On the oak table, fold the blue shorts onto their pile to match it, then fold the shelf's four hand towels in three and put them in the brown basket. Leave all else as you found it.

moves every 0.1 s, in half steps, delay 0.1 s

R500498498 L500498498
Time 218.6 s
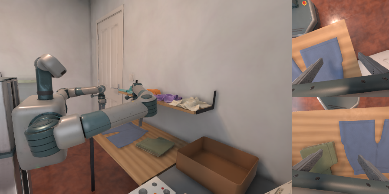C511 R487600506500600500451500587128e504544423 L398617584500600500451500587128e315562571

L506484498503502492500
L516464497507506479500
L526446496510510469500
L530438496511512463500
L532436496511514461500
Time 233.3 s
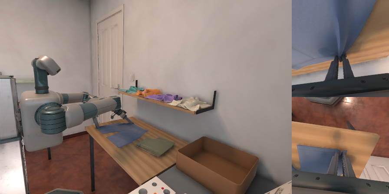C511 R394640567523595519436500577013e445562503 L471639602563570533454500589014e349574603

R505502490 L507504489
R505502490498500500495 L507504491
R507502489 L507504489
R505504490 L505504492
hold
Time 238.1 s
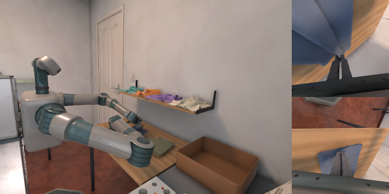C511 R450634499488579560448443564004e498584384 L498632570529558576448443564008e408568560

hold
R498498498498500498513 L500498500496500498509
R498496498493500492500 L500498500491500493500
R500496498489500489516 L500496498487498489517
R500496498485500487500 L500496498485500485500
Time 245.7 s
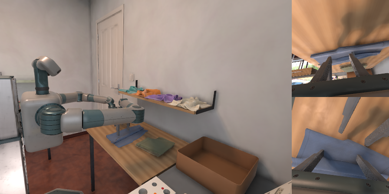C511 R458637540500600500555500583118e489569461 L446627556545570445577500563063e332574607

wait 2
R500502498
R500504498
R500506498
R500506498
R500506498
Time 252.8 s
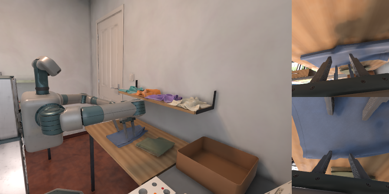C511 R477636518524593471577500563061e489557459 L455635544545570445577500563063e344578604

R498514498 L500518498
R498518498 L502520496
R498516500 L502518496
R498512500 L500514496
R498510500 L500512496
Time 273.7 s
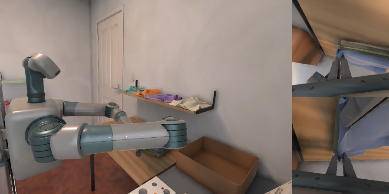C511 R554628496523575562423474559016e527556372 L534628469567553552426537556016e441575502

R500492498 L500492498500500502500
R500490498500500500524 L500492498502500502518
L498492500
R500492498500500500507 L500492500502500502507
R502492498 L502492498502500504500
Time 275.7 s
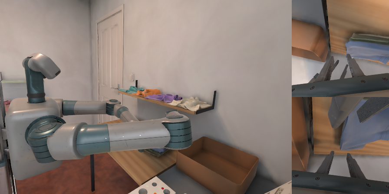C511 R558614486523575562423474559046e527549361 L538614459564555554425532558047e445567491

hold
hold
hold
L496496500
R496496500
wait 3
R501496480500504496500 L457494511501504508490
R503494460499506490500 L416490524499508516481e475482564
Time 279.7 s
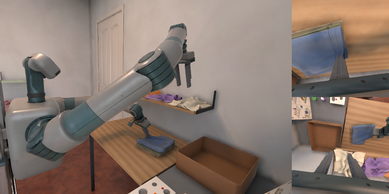C511 R554519440525594522436499577052e507500359 L511627509535587536430499571000e418564533

hold
hold
hold
L500500504
L500502506
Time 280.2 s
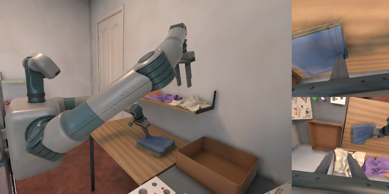C511 R554519440526594522436500577052e507500359 L511627509535586536430499571000e418564533

L503504508
L503506508498500498500
L502506506
L502506506
L502504506
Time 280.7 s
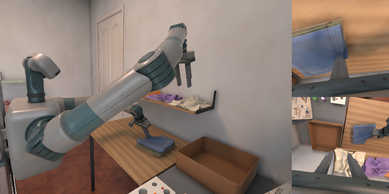C511 R554519440526594522436500577052e507500359 L512629510536587535430500571000e418565534

L503504508
L503504508
L502506506
L502506506
L502506506
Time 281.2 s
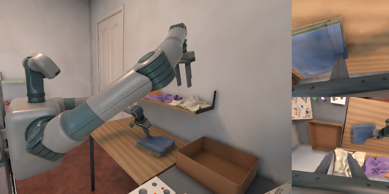C511 R554519440526594522436500577052e507500359 L513630511536587535430500571000e418566534

L502506506
L502506506
L502508506
L496498500
hold
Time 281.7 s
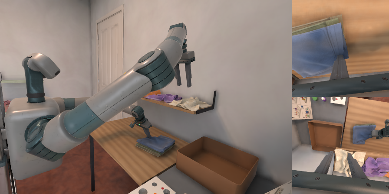C511 R554519440526594522436500577052e507500359 L514631512536587535430500571000e418567533

L496498498
hold
hold
hold
L500498504
L503498508
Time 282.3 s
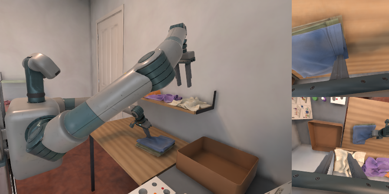C511 R554519440526594522436500577052e507500359 L514631512536586535430500571000e418566533

L507498512
L507498514
L509498513
L509496515500500500500
L509496515
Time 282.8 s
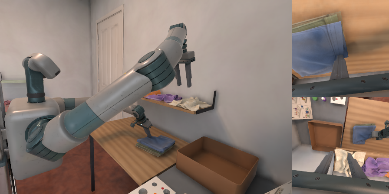C511 R554519440526594522436500577052e507500359 L515631514536587535430500571000e418567533

L511496517
L509494515
L507492516
L505478512
L501464510500500500510
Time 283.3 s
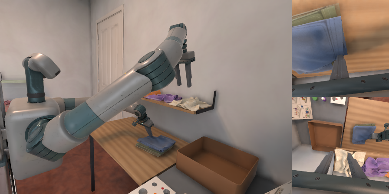C511 R554519440526594522436500577052e507500359 L518630517535587535430500571000e418566533

L496448502500502500500
L490440495500504500524e494466504
L478436480500508500500e489460509
L467434462500510500514
L452432443500510500500
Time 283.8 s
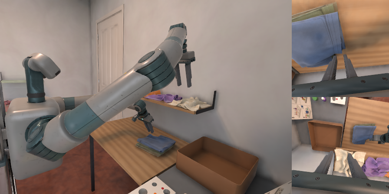C511 R554519440526594522436500577052e507500359 L517621517536587534431500573024e417561534

L443434434500510500500
L454452449
L474474472
hold
hold
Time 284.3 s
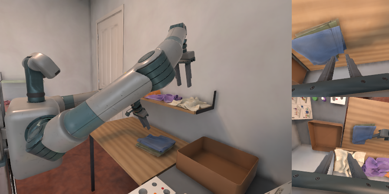C511 R554519440526594522436500577052e507500359 L508609507539586532436500577038e414554536

hold
L496498500
L496496500
R496498500 L496494500
Re504498502 L498488500e500488500
Re508494497 L498482500e500482500
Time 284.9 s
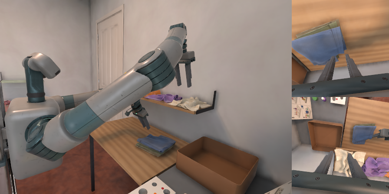C511 R554519440526594522436500577052e507500359 L508609507538587532436500577038e414554536

Re510490495 L498476500e500476500
Re512488493 L496470500e500474500
R496500500e511486491 L496466500e500470500
Re513482489 L498460500e502464500
Re515480487 L498456500e502460500
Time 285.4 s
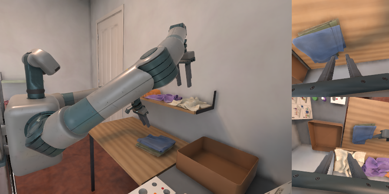C511 R554519440526594522436500577052e508497356 L508604507538587532436500577038e414548536

Re515478487 L498450500e502456500
Re515476489 L498448500e502454500
Re515476489 L496446500e502452500
Re515474489 L496444500e502450500
Re515474489 L496442500e502450500
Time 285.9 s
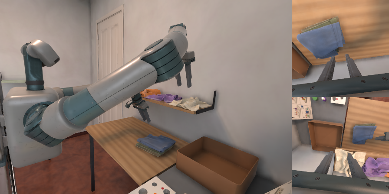C511 R554520440526594522436500577052e511492352 L508594507538587532436500577038e414538536

Re515474489 L498440500e502448500
Re513472489 L498442498e502448498
Re513472491 L498442498e502448498
Re513472491 L498444500e502450500
Re514472493 L496446500e502450500
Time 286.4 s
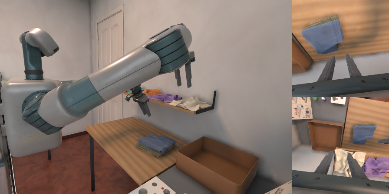C511 R554520440526594522436500577052e514486349 L508582507538587532436500577038e414527536

R496496500e512470493 L496450500e502452500
Re512472493 L496454500e502454500
Re510476495 L498458500e502460500
R496496500e510480497 L498462500e502466500
Re508484499 L498468500e500474498
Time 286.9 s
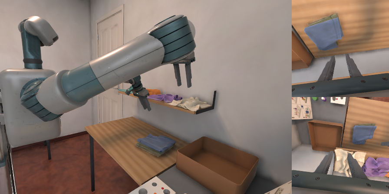C511 R554520440526594522436500577052e516480346 L508572507538587532436500577038e414516536

L496472500e500476500
L496480500
L496486500
hold
L498494500
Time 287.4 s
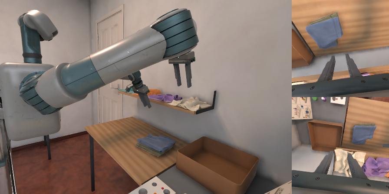C511 R554520440526594522436500577052e517477345 L508567507538587532436500577038e414511536

hold
hold
hold
B502500500
R496496500 B509500500
B520500501
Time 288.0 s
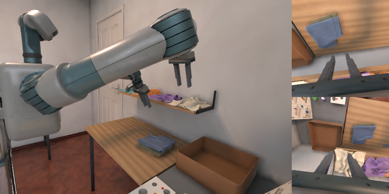C511 R554519440526594522436500577052e517477345 L509567507538587532436500577038e414511536

B526500501
B523500501
B512500500
hold
hold
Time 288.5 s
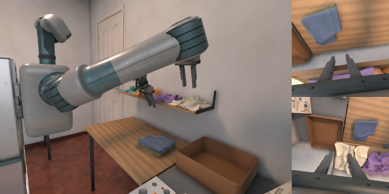C511 R564521448526594521436500577052e525477352 L517568515537587532436500577038e422511542

hold
hold
hold
hold
hold
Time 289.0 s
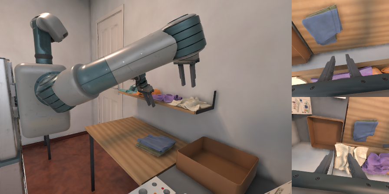C511 R562520447526594522436500577052e524477352 L516567514538587532436500577038e422511542

hold
hold
hold
hold
hold
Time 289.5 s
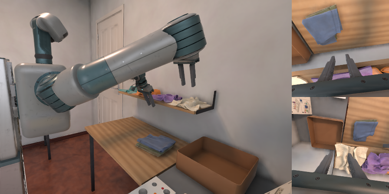C511 R562519447526594522436500577052e524477352 L516567513538587532436500577038e422511542

R491498515500486500497 L490476499500514502500
R484498527500474500496 L482454497498526502503
R481498540500464500500 L478438498498536504500
R479500546500460498500 L478438498498540504500
R479502548500460500500 L480440497498542504500
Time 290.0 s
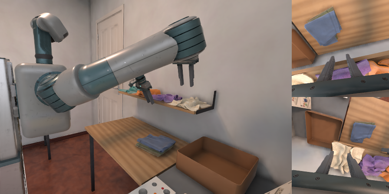C511 R560519451523594525426500567048e525478354 L514560513541588526448499585041e418508545

R479504548500460500497 L482444499496542506500
R479504548500460500500 L484446501496542506500
R479504546500460500500e507508536 L484452503496540506503
R479504548502460500500e507508538 L484458505498540504500
R479504548502460498500e507510542 L484464505498540504500
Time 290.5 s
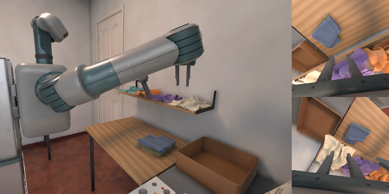C511 R557521461514594530409500542045e527480360 L511549513543590511476499597041e411504549

R480506550502460498500e507512546 L487470509498540504500
R480508550500458500500e506512550 L489476509500542504500
R480508550500458500500 L491478511500542504500
R480508550500460500500 L491480513500542504500
R478510550500460500500 L493482513500540504500
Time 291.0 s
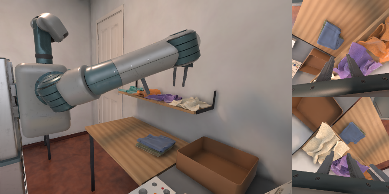C511 R553523472504594534401500513045e528482369 L509544515541591498506499600044e407504552

R480512550500460500500 L493482515502540502500
R480514550502458500500 L495484516502540502500e500500500
R480516550502458500500 L497486518502542504500
R480518550502460498500 L497486518502542504500
R480518552500460498500 L499486518502540504500
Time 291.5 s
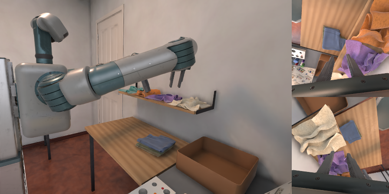C511 R549526482494594534402500482045e529485380 L508540518536592487536499593044e406504552

R480520552500460500500 L499488520502540502500
R480518554500458500500 L502488524502540504500
R480522552500458500500 L504492526502540504500
R482522553500460498500e480516586 L506492526500542504500
R482524551500460498500e476516588 L506494528502542502500
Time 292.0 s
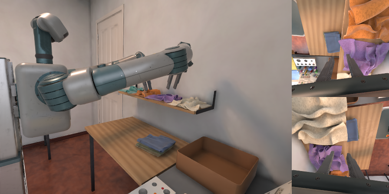C511 R546530494484594530411500454045e528489395 L509538523528593478562499579044e410504550

R484520549500462500500e470516588 L506494528502538502500
R487514535502472500500 L503496520502526502500
R491506519
hold
hold
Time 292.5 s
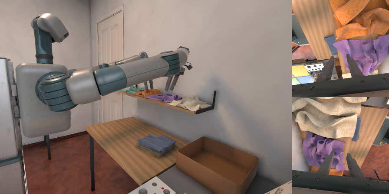C511 R544534502478594526423500436045e524492408 L510538528522594473577500564044e415503546

hold
hold
R498514506494506496496 L501512508504488504497
R497530514489512493494 L501524512509478509494
R497544516485518489500 L501534514511468511500
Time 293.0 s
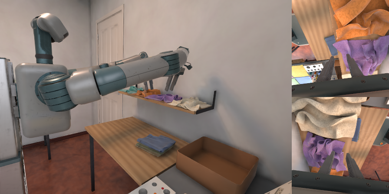C511 R544535502479594525422500437039e524492409 L511539528522595475575500566044e415503546

R497548516485518489500 L501536516513466513492
R497550512487518489500 L499538512511466511500
R497552508489516491500 L499540510511470511500
R498556502489514493500 L496544506509474509500e512508493
R498554500492510495500 L496544504507480508500
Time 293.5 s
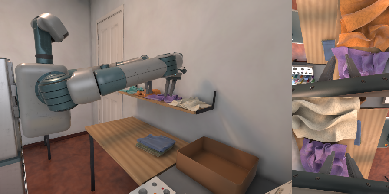C511 R544546505489598518415500448039e522494414 L511547532517598488557500582036e417504545

R498538500 L496530502504486506500
L498516500
hold
L498498498500500500500
hold
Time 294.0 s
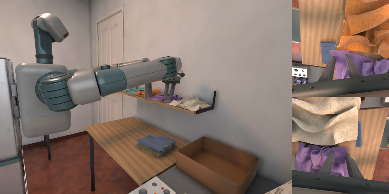C511 R544552506491598515413500451039e522497415 L511553532515599492550500586036e418505544

hold
R500502500 L498502496
R502506502 L500508494
R502512502 L502514494
R500512500500500498497 L502516496
L500516498
